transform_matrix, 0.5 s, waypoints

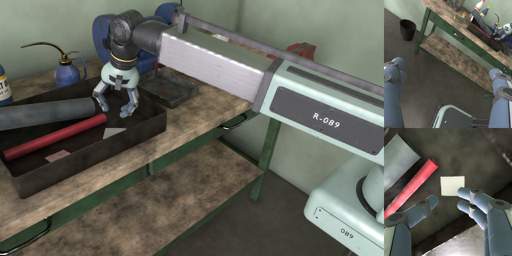R 267 -811 94, 6 -24 -97, -76 62 -20, 30, tips 0 -24 146, 12 23 147, -12 23 147. L 614 7 242, 8 -87 -48, -85 -31 42, 126, tips 0 75 145, 12 -74 147, -12 -74 147. Camera 641 -160 581, -58 -56 -59, -73 68 7
right matrix: -0.652 -0.756 0.062 0.267 -0.745 0.622 -0.243 -0.811 0.145 -0.205 -0.968 0.094; gripper: 0.030; thumb: 0.000 -0.024 0.146; index: 0.012 0.023 0.147; middle: -0.012 0.023 0.147
left matrix: 0.514 -0.854 0.078 0.614 -0.380 -0.308 -0.872 0.007 0.769 0.418 -0.483 0.242; gripper: 0.126; thumb: 0.000 0.075 0.145; index: 0.012 -0.074 0.147; middle: -0.012 -0.074 0.147

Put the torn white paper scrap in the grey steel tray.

right matrix: -0.645 -0.764 -0.018 0.269 -0.764 0.645 -0.004 -0.819 0.015 0.011 -1.000 0.019
left matrix: 0.514 -0.854 0.078 0.614 -0.379 -0.308 -0.873 0.007 0.770 0.419 -0.482 0.241
